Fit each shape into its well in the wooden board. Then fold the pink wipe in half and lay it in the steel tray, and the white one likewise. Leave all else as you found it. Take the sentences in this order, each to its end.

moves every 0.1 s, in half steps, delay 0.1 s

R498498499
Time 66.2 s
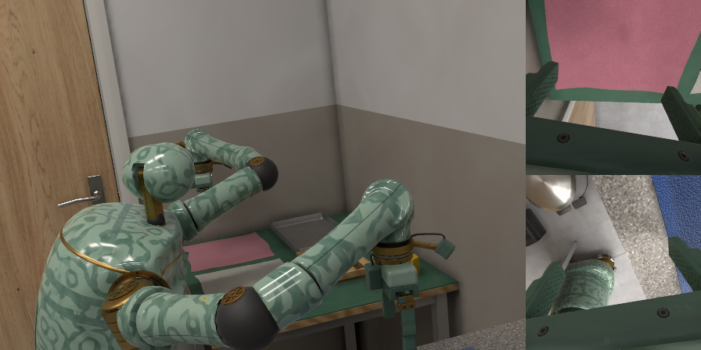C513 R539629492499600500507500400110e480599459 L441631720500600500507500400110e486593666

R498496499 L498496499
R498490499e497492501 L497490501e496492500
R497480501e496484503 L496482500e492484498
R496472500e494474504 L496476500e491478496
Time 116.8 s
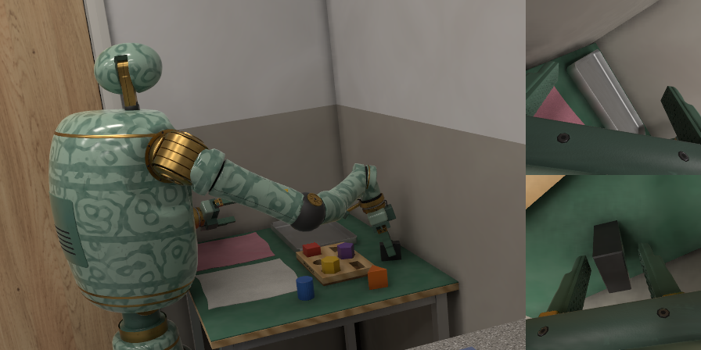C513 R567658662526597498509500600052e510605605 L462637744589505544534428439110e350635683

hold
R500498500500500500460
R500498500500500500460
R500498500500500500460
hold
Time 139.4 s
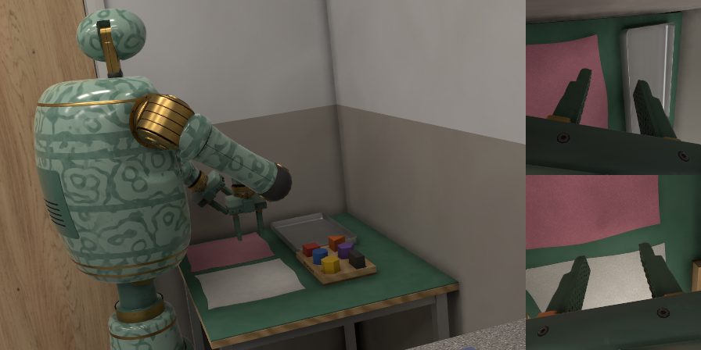C513 R469646692500600500597500525053e494589622 L458635741562574528578438490046e370619683

R465502525500506500500 L492526494479490528500e537502528
R484500510 L489524495479490528500e537500528
L489522495479490528500e546496519
L489522495479488528500e550494512
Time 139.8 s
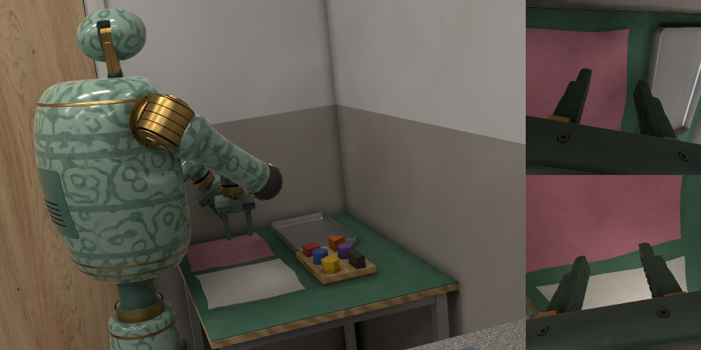C513 R463647697500600499598500522053e488590629 L456641740544588519589455505046e378620688

L490522493479488528500e547494513
L491520496482490527500e540494518
L491518496486492524500e535492515
L493512496488492519500e529494510
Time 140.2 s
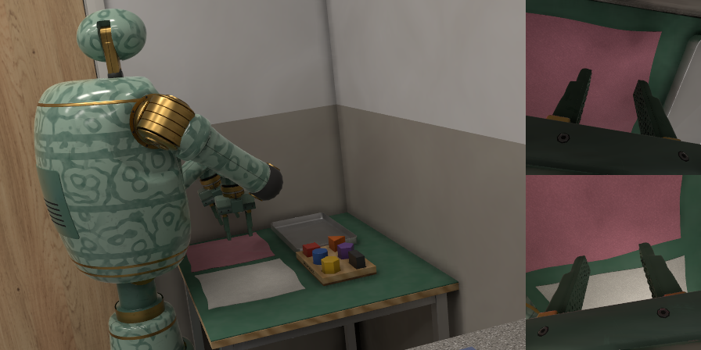C513 R463647697500600500598500522053e488590629 L454646739522597507596477518046e389618692

L495508497492494512500e519496507
L498502499497498505500
hold
hold
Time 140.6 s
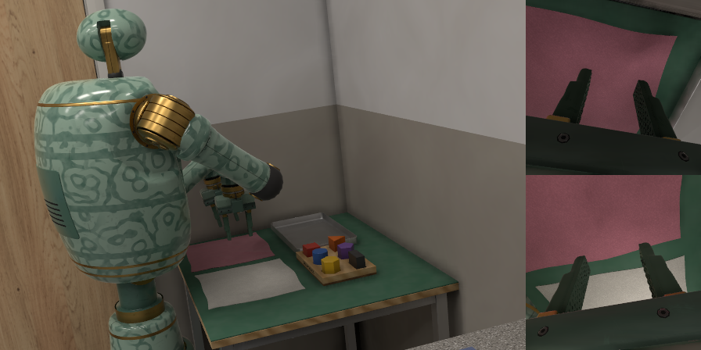C513 R463647697500600500598500522053e488590629 L454647739517599504596483522046e392617693

hold
R485516495500500500493 L488514496499500506500
R471534492 L476530495495498513500
R460546486500498500500 L465544494495498518500
R458552486 L463552493495498520500
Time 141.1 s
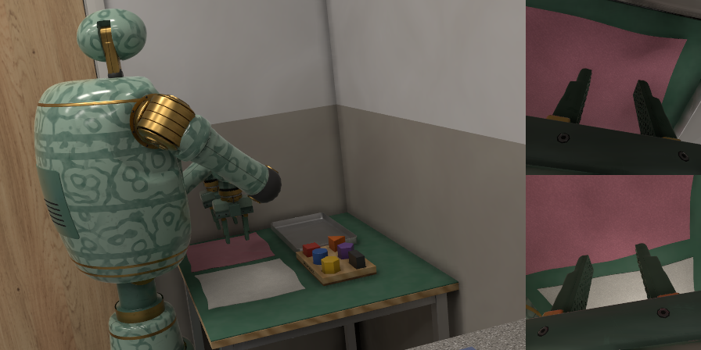C513 R460650696500600499598500522046e486592629 L451650738512599503597488522046e391617692

R470552489 L471550495496498516500
R484544496502498501500 L484544496497498510500
R492534498 L494534499e483502516
R498524499 L498524499e483502516
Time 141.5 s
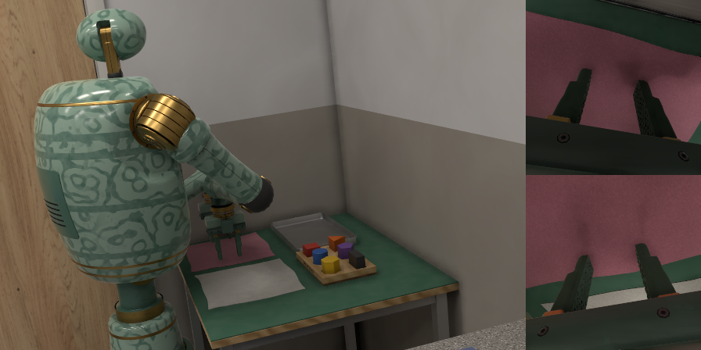C513 R454661694500600500597500523046e481597627 L445661737500600500597500524046e389618693

R501512498500500500500 L498512499
hold
hold
hold
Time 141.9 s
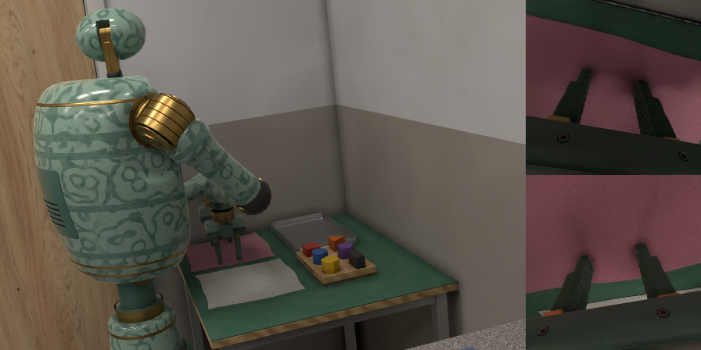C513 R453663693500600500597500524046e480598627 L445663737500600500597500524046e387618695

R500508500
L501508498500500500500
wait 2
R501508498500500500490 L499508497498500499490
R501508498500500500490 L499508497498500499490
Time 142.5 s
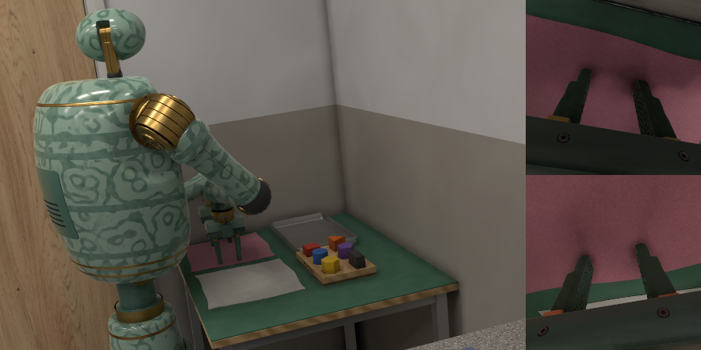C513 R453663693500600500597500524046e480598627 L445663737500600501597500524046e387618695

R501508498500500500490 L501508498500500500490
R501508498500500500490 L501508498500500500490
R503508499500500500490 L501508498500500500490
R503508499500500500490 L500508500500500500490
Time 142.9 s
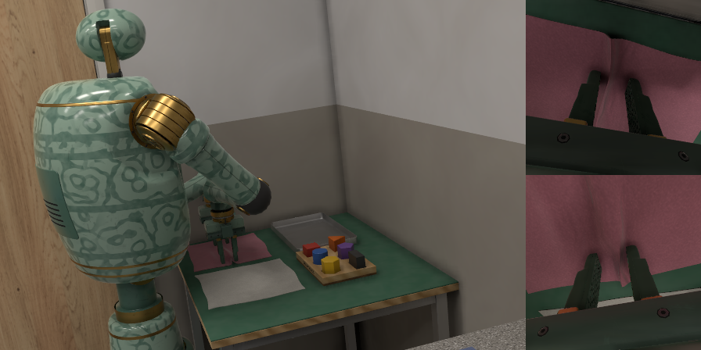C513 R453663693500600500597500524021e480598627 L445663737500600500597500524026e387618695

R503508499500502500490 L500508500498500499490
R503508499500502500490 L500508500498500499491
R503508499498500499494 L500508500500500500491
R503508499498500499495 L500508500500500500494
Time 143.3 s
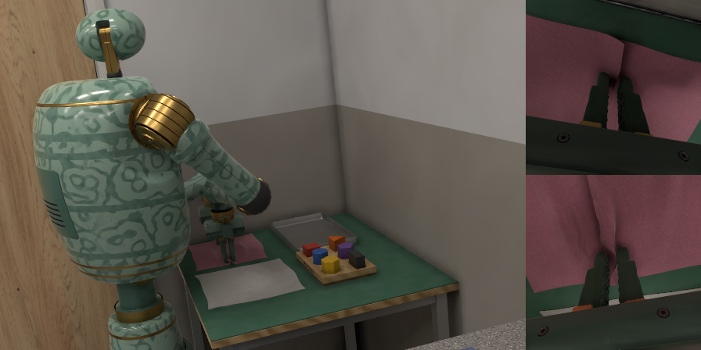C513 R453663694500600500597500524007e480598627 L445663737500600500597500524008e387618695

hold
L504508500
hold
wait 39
R509492500 L509492500502500496500
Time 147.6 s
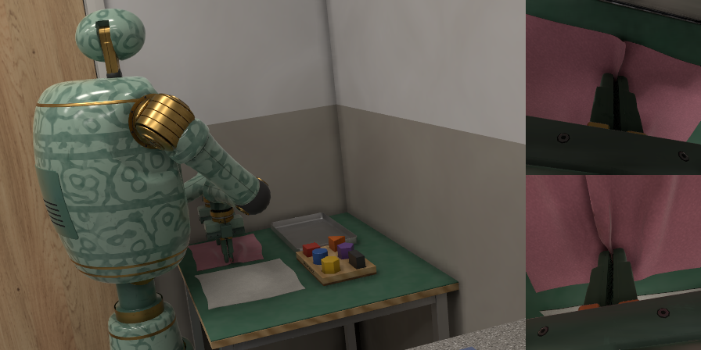C513 R453663694500600500597500524003e480598628 L445663737500600500597500524003e387618695

R512474504 L513474500503500490500
R519452507 L521450502505500482500
R523436507 L526436502505500478500
R529432508 L529436505505500476500e499500497
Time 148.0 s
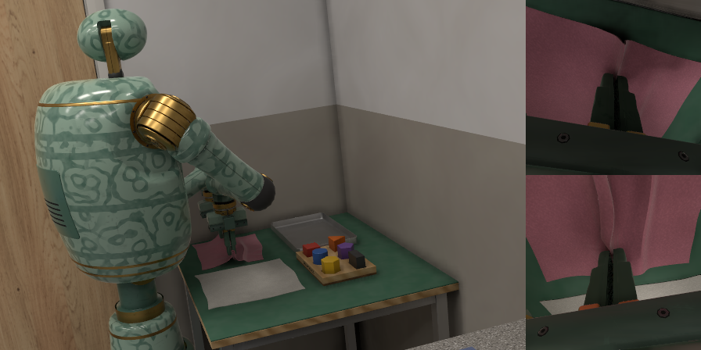C513 R456656695500600500597500523003e483596628 L448656737509600502597491523002e387618693

R536434509500500500500 L532442507506500474500
R543436508502500496500 L539440506507500472500
R551436506502500492500 L549434505506500474500
R563442500503498486500 L561438499505498482500
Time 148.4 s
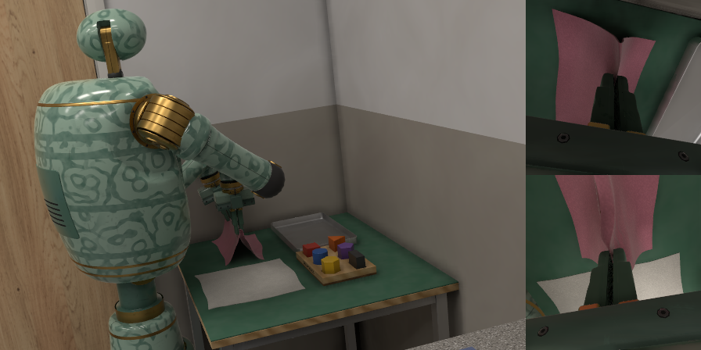C513 R465642697502600501597498523003e490589629 L456642739528596507593471523002e388618693

R572448498504498479500 L570446499503498490500
R572456496505498476500 L569456497e560480519
R565464495505498476500 L564464492500498500500e549480531
R550474494503498481500 L550474494499498502500e538482526
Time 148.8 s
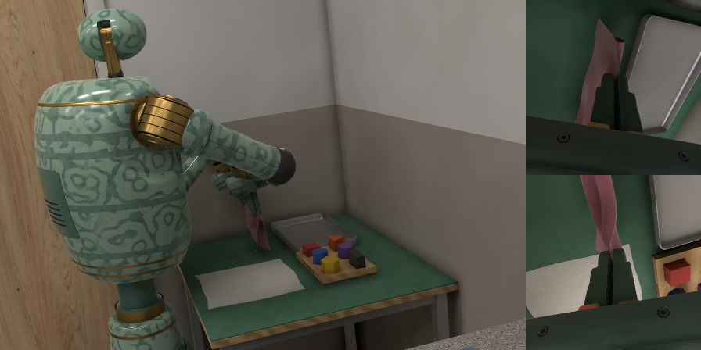C513 R479631696517598505595482525003e497581628 L471631738534594509591465523002e399615695

R536482496503500486500 L535480497499498502500
R519492498 L519490498
R505498498 L505496498
hold
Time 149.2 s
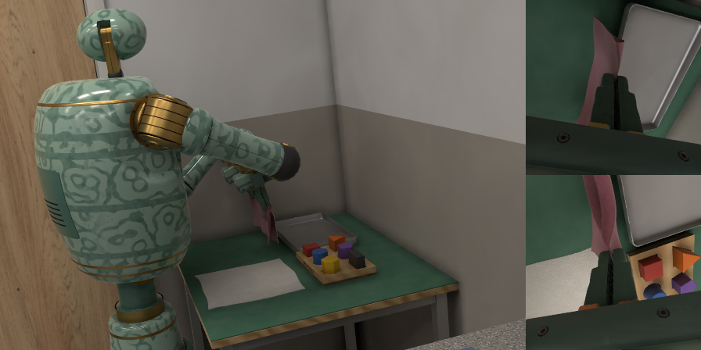C513 R486628696525597507593474525003e500578626 L477628738532594509591466524002e406612698

hold
hold
hold
hold
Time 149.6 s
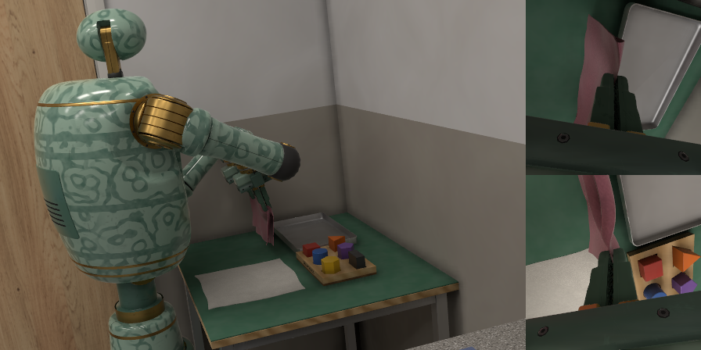C513 R486628696525597507593474524003e500578626 L477628738533594509591466524002e406612698

L498502499
hold
hold
hold
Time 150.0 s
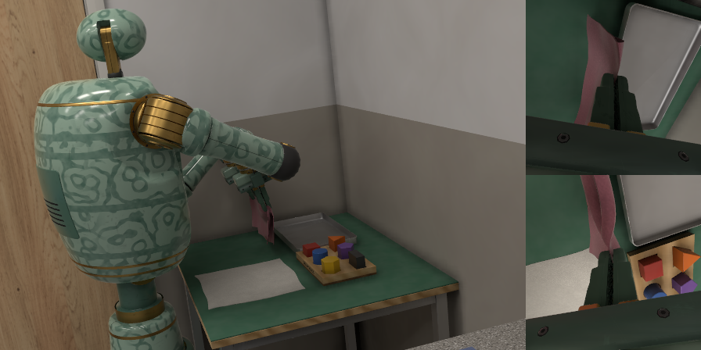C513 R486628696525597506593474524003e500578626 L477628738533594509591466524002e406612698

hold
hold
hold
hold
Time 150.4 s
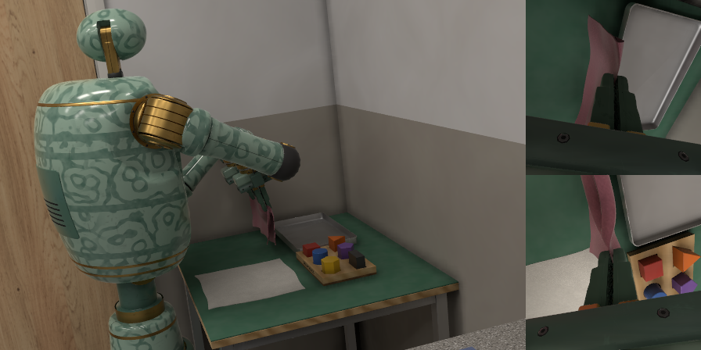C513 R486628696525597506593474524003e500578626 L477628738533594509591466524002e406612698

hold
hold
hold
hold
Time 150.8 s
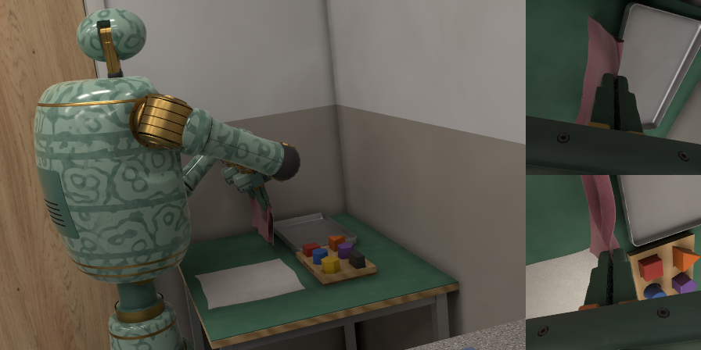C513 R486628696525597506593474524003e500578626 L477628738533594509591466524002e406612698

hold
hold
hold
hold
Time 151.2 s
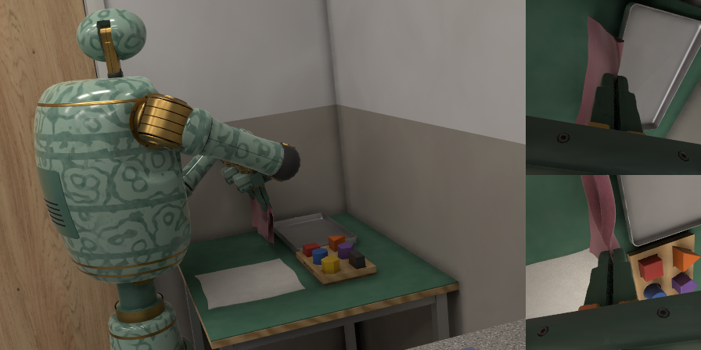C513 R486628696525597506593474524003e500578626 L477628738533594509591466524002e406612698

hold
hold
hold
hold
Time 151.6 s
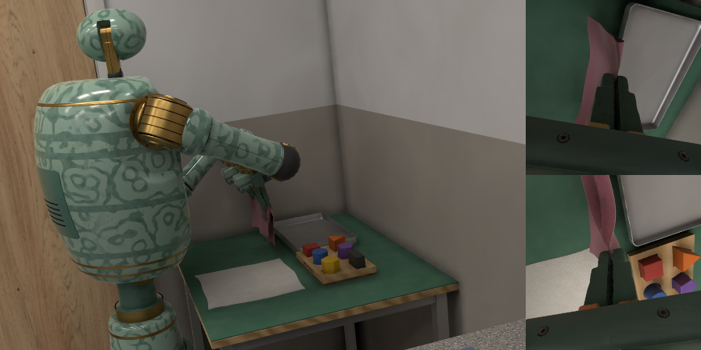C513 R486628696525597506593474524003e500578626 L477628738533594509591466524002e406612698

hold
hold
hold
R518510505 L518508505
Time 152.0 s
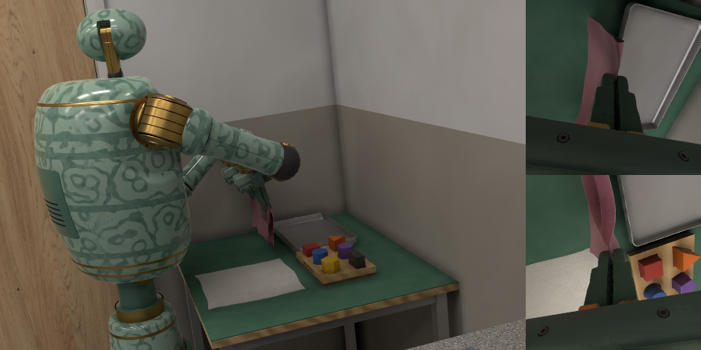C513 R486628696525597506593474524003e500578626 L477628738533594509591466524002e406612698

R538520510 L538520508
R555528512499498497500 L555528514499500497500
R564530514501498494500 L563530516501500494500
R565532517505500487500 L565532517503500490500
